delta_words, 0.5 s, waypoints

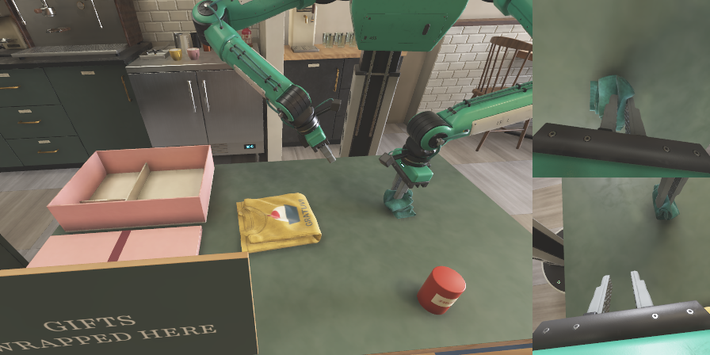R 186 422 661, 57 82 5, 7 1 -100, 30. L 369 485 555, -2 99 10, -12 -10 99, 12. Base. Camera 541, -1 61 79, 100 2 0

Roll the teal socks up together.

R right 0 L right 5 up 1 near 19 tipaway 15 ccw 5 tipleft 3 close 2 B500500500
